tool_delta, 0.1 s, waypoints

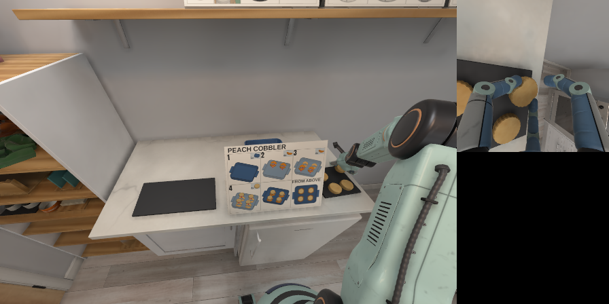R 585 584 521, 38 77 51, 92 -32 -21, 44, tips 0 -29 147, 26 15 147, -27 16 147. Base. Camera 656, 0 69 72, 100 0 0

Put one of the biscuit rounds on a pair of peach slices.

R503500499500500499498t500501500i500500500m500499500 B500500500
